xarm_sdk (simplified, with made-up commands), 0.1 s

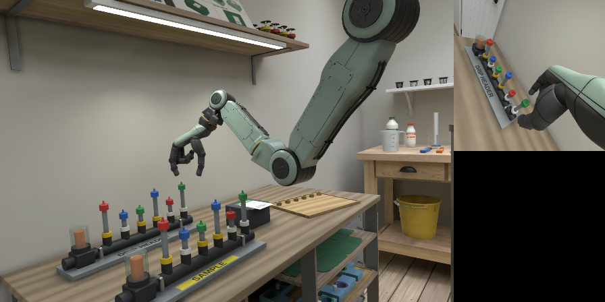R 674 -190 212, 4 0 -100, 97 24 4, 37, tips 19 17 148, 19 95 150, 8 52 90, -14 49 80. Base. Camera 102 762 378, 40 -91 -10, -92 -40 -6
arm.set_servo_cartesian([674.1, -189.5, 211.9, 177.5, 0.5, 103.8])
arm.set_gripper_position(276)
arm.move_thumb(19.1, 17.2, 148.4)
arm.move_index(19.1, 95.3, 149.7)
arm.move_middle(8.2, 52.2, 89.7)
arm.move_ring(-13.8, 48.9, 80.1)
base.move(0.0, 0.0, 0.0)

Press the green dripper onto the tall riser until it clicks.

arm.set_servo_cartesian([639.3, -179.8, 228.7, 177.7, 0.3, 103.9])
arm.move_thumb(19.3, 17.0, 148.5)
arm.move_index(19.1, 95.5, 149.8)
arm.move_middle(8.2, 52.1, 89.7)
arm.move_ring(-13.8, 48.9, 80.2)
base.move(0.1, 0.0, 0.0)
